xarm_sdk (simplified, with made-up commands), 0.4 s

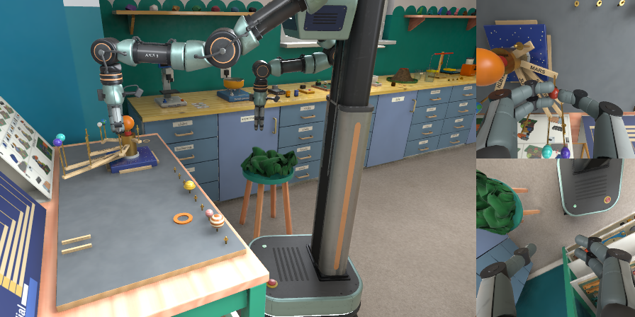R 174 -255 46, 0 -3 -100, 13 99 -3, 60, tips 0 -39 146, 12 38 146, -12 38 146. L 649 179 155, 1 0 -100, -32 95 0, 4, tips 0 11 128, 12 -10 130, -12 -10 130. Base. Camera 344 1145 477, -5 -92 -39, -100 5 1
right.set_servo_cartesian([173.9, -255.2, 46.2, -178.1, 0.4, 172.7])
right.set_gripper_position(401)
right.move_thumb(0.0, -38.9, 145.5)
right.move_index(11.5, 37.7, 146.4)
right.move_middle(-11.5, 37.7, 146.4)
left.set_servo_cartesian([649.0, 178.8, 155.4, 179.9, 0.5, -161.0])
left.set_gripper_position(24)
left.move_thumb(0.0, 10.9, 128.5)
left.move_index(11.5, -10.0, 130.2)
left.move_middle(-11.5, -9.5, 130.0)
base.move(0.0, 0.0, 0.0)

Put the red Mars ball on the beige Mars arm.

right.set_servo_cartesian([174.4, -254.9, 46.2, -178.1, 0.4, 172.7])
right.set_gripper_position(403)
right.move_thumb(0.0, -38.7, 145.6)
right.move_index(11.5, 38.3, 146.5)
right.move_middle(-11.5, 38.3, 146.5)
left.set_servo_cartesian([650.4, 179.5, 150.9, 180.1, 0.1, -200.5])
left.set_gripper_position(0)
left.move_thumb(0.0, -2.1, 119.7)
left.move_index(11.5, 2.2, 123.2)
left.move_middle(-11.5, 2.3, 123.1)
base.move(0.2, 0.1, 0.0)
